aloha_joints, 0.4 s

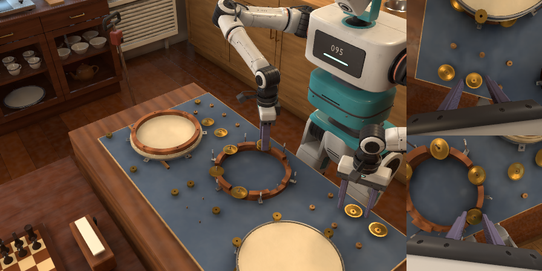R joints 106 21 -113 112 -82 69 -61, 377 -58 51, 0 0 -100, -54 -84 0, 46. L joints 111 73 -123 127 -93 76 -100, 347 315 35, 0 0 -100, 46 -89 0, 64. Torso joints 384. Base. Camera 1104 763 953, -40 -67 -62, -84 54 -5
[1.939, 1.271, -2.147, 2.211, -1.617, 1.332, -1.750, 0.50, 1.853, 0.375, -1.971, 1.949, -1.425, 1.207, -1.072, 0.36, 0.384, 0.000, 0.000, 0.000]

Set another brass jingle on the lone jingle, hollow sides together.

[1.926, 1.270, -2.152, 2.210, -1.631, 1.318, -1.748, 0.50, 1.835, 0.371, -1.983, 1.947, -1.447, 1.193, -1.065, 0.34, 0.384, 0.000, 0.000, 0.000]
